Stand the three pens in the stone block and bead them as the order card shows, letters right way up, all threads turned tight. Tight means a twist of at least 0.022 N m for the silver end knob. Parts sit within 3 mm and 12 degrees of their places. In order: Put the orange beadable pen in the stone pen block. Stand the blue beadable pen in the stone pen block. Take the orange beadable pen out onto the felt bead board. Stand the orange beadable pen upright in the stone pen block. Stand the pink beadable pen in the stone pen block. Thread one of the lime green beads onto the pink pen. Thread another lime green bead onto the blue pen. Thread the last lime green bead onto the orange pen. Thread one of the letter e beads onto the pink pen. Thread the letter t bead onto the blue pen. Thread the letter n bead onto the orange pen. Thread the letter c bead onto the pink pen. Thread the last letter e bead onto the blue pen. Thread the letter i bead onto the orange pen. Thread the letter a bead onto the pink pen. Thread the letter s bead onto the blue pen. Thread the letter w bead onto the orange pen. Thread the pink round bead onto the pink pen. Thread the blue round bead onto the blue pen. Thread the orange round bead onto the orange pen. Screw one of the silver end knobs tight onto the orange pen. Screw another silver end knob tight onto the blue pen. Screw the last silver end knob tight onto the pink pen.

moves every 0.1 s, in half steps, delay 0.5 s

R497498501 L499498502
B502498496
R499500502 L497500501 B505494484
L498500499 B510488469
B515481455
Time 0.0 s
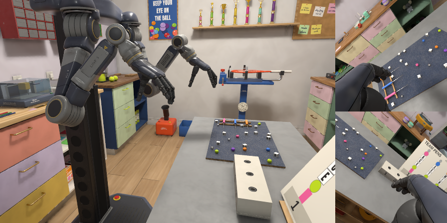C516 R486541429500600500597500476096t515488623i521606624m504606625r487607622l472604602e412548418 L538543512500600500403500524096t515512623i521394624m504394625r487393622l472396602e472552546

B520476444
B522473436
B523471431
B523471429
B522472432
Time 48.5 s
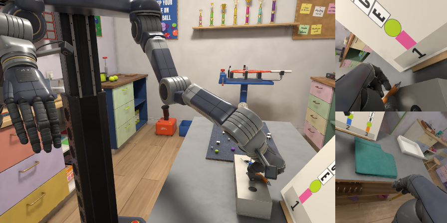C516 R435541350500600500565500424096t515488623i521606624m504606625r487607622l472604602e369548384 L563591384492592539402500480002t518464605i518437607m507457569r490460561l479461555e503533428

Lt500502501i500499501m500501503r500500502l500501502
Lt499498501i500503501m500501508r500501507l500501506
hold
Lt500497500i501505500
Lt501500500i500499500
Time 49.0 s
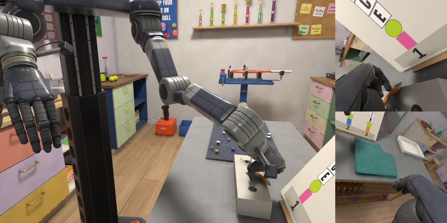C516 R435541350500600500564500424096t515488623i521606624m504606625r487607622l472604602e369548384 L563591384492592539402500480001t518464605i518440607m507456566r490459559l479459554e503533428

Lt500500499i500499500m500500499r500500499l500500499
Lt500501500m500500498r500500498
Lt500503500i500498499
Lt500504500i500497499
Li499497500
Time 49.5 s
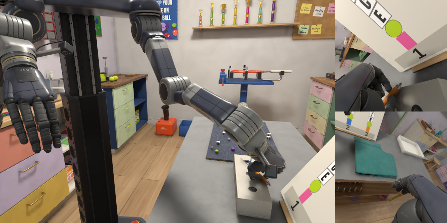C516 R435541350500600500564500424096t515488623i521606624m504606625r487607622l472604602e369548384 L563591384492592539402500480000t517463607i518441608m507457574r490460566l478461560e503533427

Lt500502500m500500501r500500501
Lt500502500m500500502
L499500502r500500501l501500501
L499502502
hold
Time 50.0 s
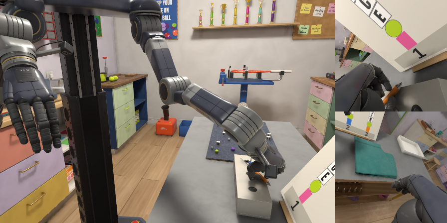C516 R435541350500600500564500424096t515488623i521606624m504606625r487607622l472604602e369548384 L563591384492592539402500480004t517466606i518438607m507457572r490460564l478461559e503533427

L498500504
L498502504t500496500i500504500r500500501
Lt500495500i500501500
hold
L498502504
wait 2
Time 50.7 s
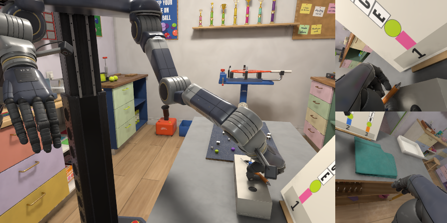C516 R435541350500600500565500424096t515488623i521606624m504606625r487607622l472604602e369548384 L563591384492592539402500480007t517468606i518437608m507457574r491460566l479461560e503533427

Lt500503500i500502500
Lt501500499i501504499m500500498r499500498l500500498
Lm500500497r500500497
Li501504498m500500497r500500497l500500497
Lt500499499m500500497r500500497
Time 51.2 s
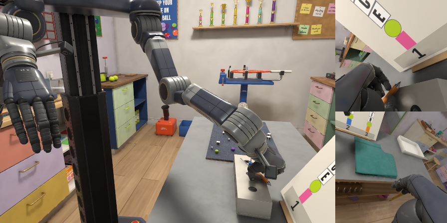C516 R435541350500600500565500424096t515488623i521606624m504606625r487607622l472604602e369548384 L563591384492592539402500480002t517464606i518437608m507457574r491460566l479461560e503533427

Lm500500497r500500497l501500498
Lm500500497r500500497l500499498
Lm500500497r500500497l500500498
L499498502m500500497l500500498
Lm500499498r500499498l500499498
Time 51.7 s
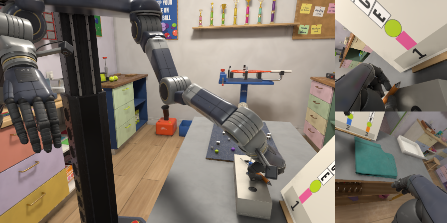C516 R435541350500600500565500424096t515488623i521606624m504606625r487607622l472604602e369548384 L563591384492592539402500480001t518464605i518439607m507457571r490460563l479460557e503533427

Lt500499500i500503500m500499498
Lt500498500l500499499
Lr499499499
hold
L498500504t500499500i500501500m500500501r500499500
L497502505m500500502r500500501l501501501
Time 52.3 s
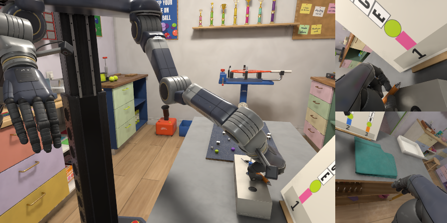C516 R435541350500600500564500424096t515488623i521606624m504606625r487607622l472604602e369548384 L563591384492592539402500480000t518464605i519440606m507456565r490460559l479460553e503533427

Lm500500503r500500502
Ll500501502
hold
Lt500498500
Lt500498499i500502499l501500500
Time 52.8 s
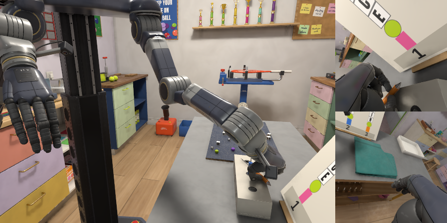C516 R435541350500600500564500424096t515488623i521606624m504606625r487607622l472604602e369548384 L563591384492592539402500480000t518463605i518441607m507456565r490458558l478459552e503533427

Lt500497499m500500499r500500499l501499499
Lm500500498
L498498504r500500498l500499498
L500496504
L501490503t500498499i500502500
L501486503
L499488502l500500501
L499490502r500500501
L499490502
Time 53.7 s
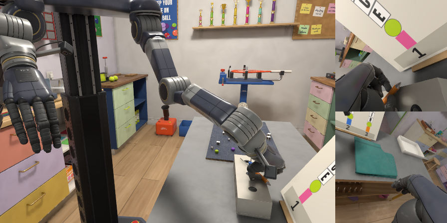C516 R435541350500600500565500424096t515488623i521606624m504606625r487607622l472604602e369548384 L563591384492592539402500480000t518463605i518441607m507456566r490458558l479459553e503534428

hold
hold
L499498502
Li501503499r500500499
Ll501500499
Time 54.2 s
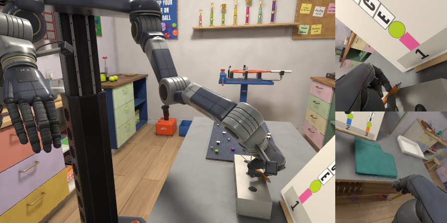C516 R435541350500600500565500424096t515488623i521606624m504606625r487607622l472604602e369548384 L563589384492592539402500480000t517463605i518441608m507456565r490458558l478459553e503534428

Lt501497499
Lm500500499
L500498504i500503498r500499500
L500488504
L501476503
L499456502
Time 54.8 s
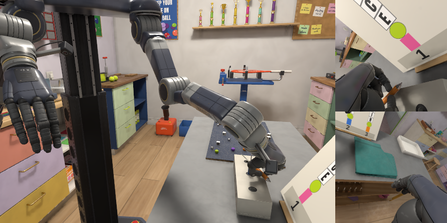C516 R435541350500600500564500424096t515488623i521606624m504606625r487607622l472604602e369548384 L563588384492592539402500480000t517463605i519441608m507456565r490458558l479459553e503534428

L499438502
L498422504
L500408504
L500404509
L501408516
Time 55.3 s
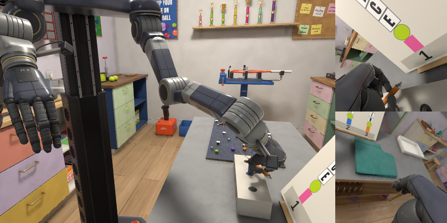C516 R435541350500600500564500424096t515488623i521606624m504606625r487607622l472604602e369548384 L563585384492592539402500480000t518463606i518441607m507456564r490458558l479459552e503534428

L505434543500502500500
L509470577500506500500
L510494598502508501500
L511502600502510501500
L512506599500510500500
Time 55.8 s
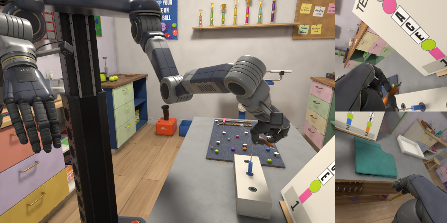C516 R435541350500600500565500424096t515488623i521606624m504606625r487607622l472604602e369548384 L563562385492592539402500480000t518463606i518441607m507456564r490457558l479459552e504533427

L512508599501508498500
L513510597503508499500
L513510597502510501500
L513512597500510500500
L513514597500508500500
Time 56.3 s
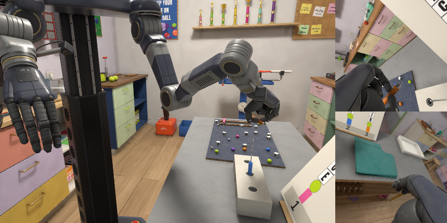C516 R435541350500600500565500424096t515488623i521606624m504606625r487607622l472604602e369548384 L565556407495592539401500487000t518463606i518441607m507456564r490457558l479459552e504542439

L513514597500508500500
L515516596501510498500
L515518596501510498500
L513520595500508500500
L514520593500508500500
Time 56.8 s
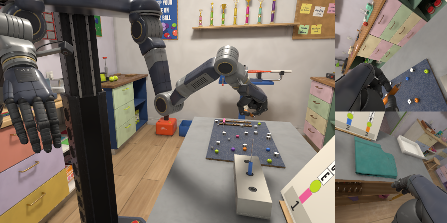C516 R435541350500600500565500424096t515488623i521606624m504606625r487607622l472604602e369548384 L569559433498592540400500496000t518463606i518441607m507456564r490457558l479459552e497552457

L516522594500510500500
L516524594501510498500t499496498
L516524594501510498500
L516524594500510500500
L515526592500508500500
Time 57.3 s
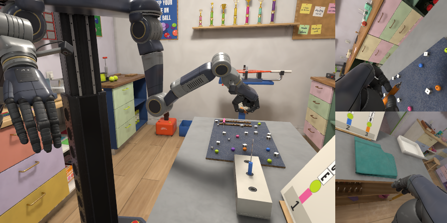C516 R435541350500600500565500424096t515488623i521606624m504606625r487607622l472604602e369548384 L573564459502592540400500504000t518463606i518441607m507456564r490457558l479459552e488556468

L515524592501508498500
L517524592501510498500
L516524594501510498500
L516524594500510500500
L515528592500510500500
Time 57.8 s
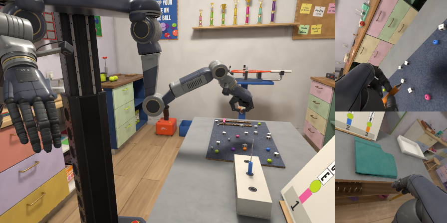C516 R435541350500600500565500424096t515488623i521606624m504606625r487607622l472604602e369548384 L578571485505592539401500514000t517463606i518441607m507456564r490457558l479459552e482557473

L515532587501508498500
L514540577501506498500
L511546565
L508544549500502500500
L506540532
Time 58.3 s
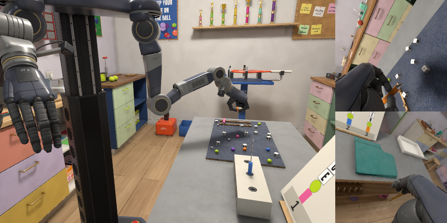C516 R435541350500600500565500424096t515488623i521606624m504606625r487607622l472604602e369548384 L583578510509592539403500522000t517463606i518441607m507456564r490457558l479459552e486556473

L503530520
L501520512
L499510506
L498504504501500498500
hold
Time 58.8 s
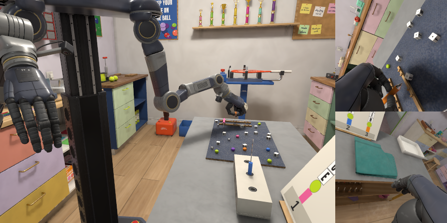C516 R435541350500600500565500424096t515488623i521606624m504606625r487607622l472604602e369548384 L587590528510592538404500527000t517463606i518441607m507456564r490457558l479459552e495555476

L497500501
hold
hold
hold
hold
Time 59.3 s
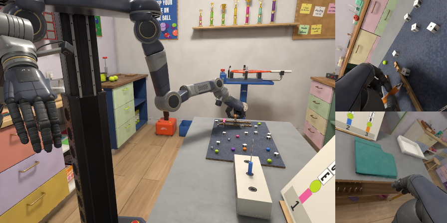C516 R435541350500600500565500424096t515488623i521606624m504606625r487607622l472604602e369548384 L588594530511592539404500527000t517463606i518441607m507456564r490457558l479459552e496554476

hold
L496500498
hold
L497498501
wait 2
L499502502
L502506501497498501500
L502512501495496502500
L501516503495496502500
L501516503
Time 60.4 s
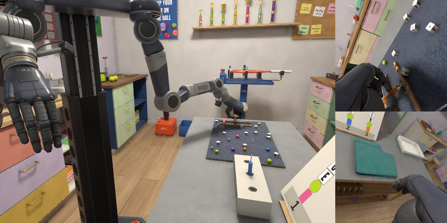C516 R435541350500600500565500424096t515488623i521606624m504606625r487607622l472604602e369548384 L587594530511592539404500527000t517463606i518441607m507456564r490457558l479459552e496555476

L500514500498498499500
L498510499t501496498i500503499
L498508499
hold
Lt501497498
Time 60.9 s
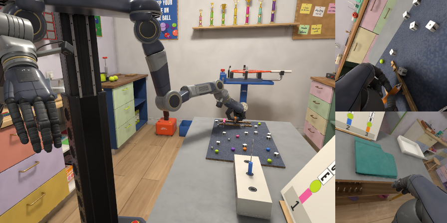C516 R435541350500600500565500424096t515488623i521606624m504606625r487607622l472604602e369548384 L588598530509593536403500524000t517463606i518441607m507456564r490457558l479459552e497554477

L499500502t500498499i500501499
Lt500501500i500499500
Lt500502500i500498500
Lt500503500i500497500
Lt500504500i499496500
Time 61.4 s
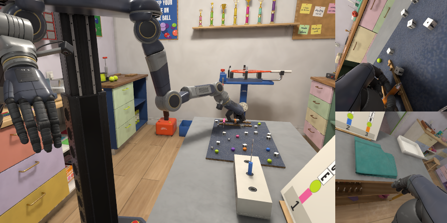C516 R435541350500600500565500424096t515488623i521606624m504606625r487607622l472604602e369548384 L588600530509593536403500524000t517463606i518441608m507456564r490457558l479459552e497554477

Lt500507502i499495500m500501503r500500502l500501502
Lt500506502i499496500m500500506l500500503
Lt500504500m500500506r500503504l500501503
Li500499500m499500506r500502504l500500503
Lr499499503
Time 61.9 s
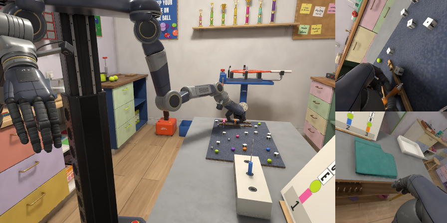C516 R435541350500600500564500424096t515488623i521606624m504606625r487607622l472604602e369548384 L588600530509593536403500524003t517465606i518438607m507456564r490457558l479459552e497554477

Lr500499503l500500502
Lm500500501r500500502
hold
Lr500501501l500501501
hold
